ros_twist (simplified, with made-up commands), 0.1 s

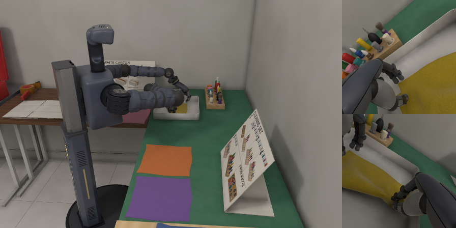R 517 79 36, 21 3 -98, 82 -55 16, 0, tips 14 37 126, 24 49 125, 7 54 127, -10 43 57, -22 42 51. L 678 190 40, -2 -5 -100, -83 56 -1, 31, tips 15 -24 125, 24 -70 126, 6 -70 125, -10 -40 66, -21 -39 60. Base. Camera -289 -1351 842, 44 78 -45, 87 -49 -1

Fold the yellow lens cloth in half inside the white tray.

right_twist: {linear: {x: 0.000, y: 0.000, z: 0.000}, angular: {x: 0.00, y: 0.00, z: 0.00}}
right_gripper: {position: 0.000}
right_thumb: {thumb_x: 0.000, thumb_y: 0.000, thumb_z: 0.000}
right_index: {index_x: 0.000, index_y: 0.000, index_z: 0.000}
right_middle: {middle_x: 0.000, middle_y: 0.000, middle_z: 0.000}
right_ring: {ring_x: 0.000, ring_y: 0.000, ring_z: 0.000}
right_little: {little_x: 0.000, little_y: 0.000, little_z: 0.000}
left_twist: {linear: {x: -0.003, y: -0.001, z: -0.060}, angular: {x: 0.01, y: 0.07, z: -0.03}}
left_gripper: {position: 0.031}
left_thumb: {thumb_x: 0.000, thumb_y: 0.000, thumb_z: 0.000}
left_index: {index_x: 0.000, index_y: 0.000, index_z: 0.000}
left_middle: {middle_x: 0.000, middle_y: 0.000, middle_z: 0.000}
left_ring: {ring_x: 0.000, ring_y: 0.000, ring_z: 0.000}
left_little: {little_x: 0.000, little_y: 0.000, little_z: 0.000}
cmd_vel: {linear: {x: 0.000, y: 0.000}, angular: {z: 0.00}}
